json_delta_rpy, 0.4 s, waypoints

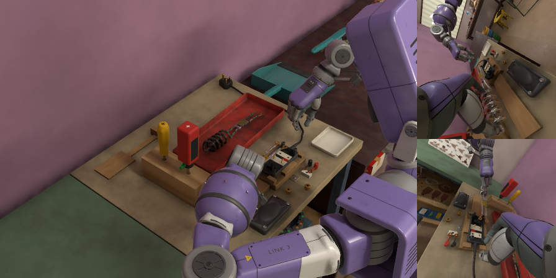R 467 -189 958, -1 1 -100, 32 95 0, 9, tips 15 30 124, 15 63 125, 6 44 75, -10 41 66. L 456 120 959, 51 7 -86, -9 100 2, 47, tips 16 -5 124, 16 -88 125, 6 -45 63, -10 -43 56. Base. Camera -154 909 1926, 51 -57 -64, -74 -68 2

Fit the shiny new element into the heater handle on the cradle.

{"right": {"position": {"x": 5.2, "y": 44.4, "z": -10.3}, "rotation": {"roll": 0.1, "pitch": 0.0, "yaw": 0.0}, "grip": 0.10, "thumb": {"thumb_x": -0.2, "thumb_y": -0.2, "thumb_z": 0.6}, "index": {"index_x": -0.2, "index_y": 0.3, "index_z": 0.2}, "middle": {"middle_x": -0.1, "middle_y": -0.1, "middle_z": 0.0}, "ring": {"ring_x": 0.0, "ring_y": 0.0, "ring_z": 0.1}}, "left": {"position": {"x": -0.9, "y": -0.3, "z": -23.4}, "rotation": {"roll": -0.3, "pitch": 0.0, "yaw": 0.0}, "grip": 0.33, "thumb": {"thumb_x": 1.0, "thumb_y": -23.9, "thumb_z": -2.0}, "index": {"index_x": 0.6, "index_y": 22.7, "index_z": -1.0}, "middle": {"middle_x": 0.0, "middle_y": 0.0, "middle_z": -0.1}, "ring": {"ring_x": 0.0, "ring_y": -0.1, "ring_z": 0.0}}, "base": {"forward": 0.1, "left": 0.0, "turn_left": 0.0}}
